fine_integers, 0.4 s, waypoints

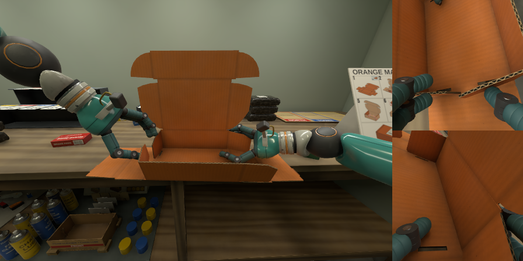R 570 -115 853, 50 83 -27, 79 -31 53, 51, tips 0 -37 145, 12 36 147, -12 27 147. L 508 119 894, 28 -57 -77, -85 23 -48, 55, tips 0 37 145, 12 -34 147, -12 -35 147. Base. Head -2 23. Camera 198 -3 1056, 92 -4 -38, -4 -100 0
57025,-11538,85302,-16008,-16590,-17091,5135,0,-3690,14480,1152,3595,14709,-1151,2715,14661,50840,11874,89426,15947,-23923,10276,5470,0,3739,14537,1152,-3409,14673,-1151,-3473,14650,0,0,0,-413,3933

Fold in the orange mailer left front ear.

57050,-11589,83579,-16134,-16873,-17159,6156,0,-4961,14580,1152,3266,14677,-1151,2608,14643,48936,7718,89886,17825,-24008,7419,5185,0,3444,14537,1152,-3471,14663,-1151,-3464,14629,-10,5,0,-412,3927
